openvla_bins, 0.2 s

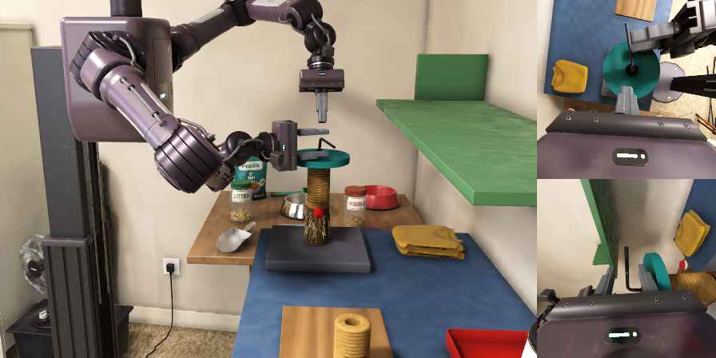R 129 -85 1278, 95 -9 29, 1 96 26, 42. L 136 -155 1366, 2 99 -12, -100 1 -3, 0. Base. Camera 556, 0 -96 -26

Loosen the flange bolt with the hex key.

133 127 131 128 128 128 97 128 128 128 128 128 128 0 128 128 128
